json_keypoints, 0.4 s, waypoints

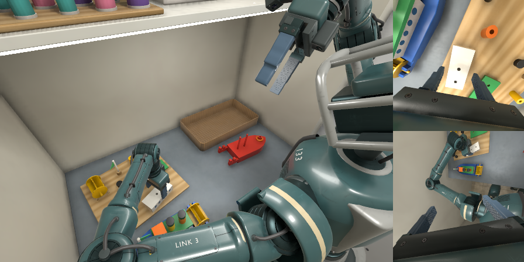R 196 159 544, -5 54 -84, 24 -81 -53, 110. L 400 359 70, 0 0 -100, 93 37 0, 66. Base. Camera 18 450 710, 60 -42 -68, -56 -83 2
{"right": {"points": [201.8, 94.3, 644.4, 180.3, 211.8, 578.4, 211.8, 106.6, 508.8]}, "left": {"points": [399.7, 359.3, 190.0, 439.9, 375.0, 70.1, 360.4, 343.4, 69.9]}, "base": [0.0, 0.0, 0.000]}

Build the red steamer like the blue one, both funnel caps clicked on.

{"right": {"points": [202.0, 94.4, 644.1, 180.5, 211.8, 578.1, 212.0, 106.6, 508.5]}, "left": {"points": [401.3, 357.5, 152.0, 441.5, 373.2, 32.2, 362.0, 341.7, 31.9]}}
